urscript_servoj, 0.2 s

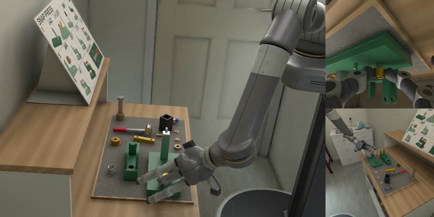R joints -67 68 0 75 -76 70 28, 484 496 821, 63 -35 -69, 49 87 2, 16, tips 0 -22 175, 30 94 176, 0 17 178, -30 95 176. Torso joints 812. Camera 389 1464 1546, 11 -88 -46, -98 -17 7
servoj([-1.1747, 1.1924, -0.0028, 1.3078, -1.3221, 1.2137, 0.4930])
rq_move(229)
set_thumb([0.000, -0.022, 0.175])
set_index([0.030, 0.094, 0.176])
set_middle([0.000, 0.017, 0.178])
set_ring([-0.030, 0.095, 0.176])
set_torso([0.812])

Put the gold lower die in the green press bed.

servoj([-1.1742, 1.2035, -0.0026, 1.2978, -1.3211, 1.2118, 0.4950])
rq_move(253)
set_thumb([0.000, -0.012, 0.171])
set_middle([0.000, 0.001, 0.172])
